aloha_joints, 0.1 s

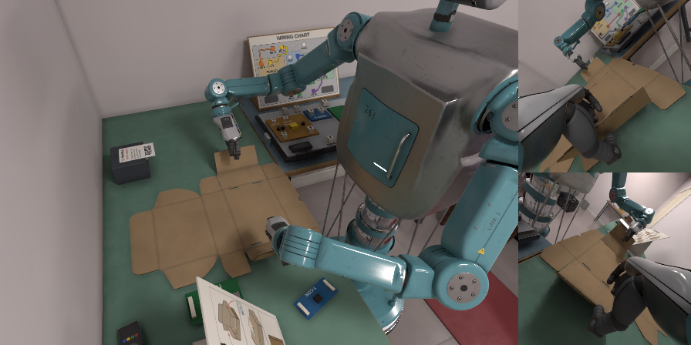R joints 22 42 -8 85 86 -91 -82, 418 -320 63, 1 11 -99, 5 99 11, 30, tips 16 16 107, 16 78 108, 6 44 74. L joints 35 22 -36 91 71 -79 -59, 437 75 63, 0 -11 -99, 5 99 -11, 30, tips 16 -16 107, 16 -78 108, 6 -44 74. Torso joints 329. Base. Camera 662 467 728, -29 -68 -67, -92 39 1
[0.615, 0.388, -0.620, 1.583, 1.238, -1.378, -1.024, 0.31, 0.016, -0.016, 0.107, 0.016, -0.078, 0.108, 0.006, -0.044, 0.074, 0.381, 0.731, -0.147, 1.480, 1.494, -1.582, -1.429, 0.31, 0.016, 0.016, 0.107, 0.016, 0.078, 0.108, 0.006, 0.044, 0.074, 0.329, 0.000, 0.000, 0.000]

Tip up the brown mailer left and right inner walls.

[0.597, 0.432, -0.593, 1.566, 1.276, -1.379, -1.084, 0.31, 0.016, -0.016, 0.107, 0.016, -0.079, 0.108, 0.006, -0.044, 0.075, 0.385, 0.754, -0.131, 1.400, 1.515, -1.598, -1.510, 0.31, 0.016, 0.016, 0.107, 0.016, 0.078, 0.108, 0.006, 0.044, 0.075, 0.329, 0.000, 0.000, 0.000]
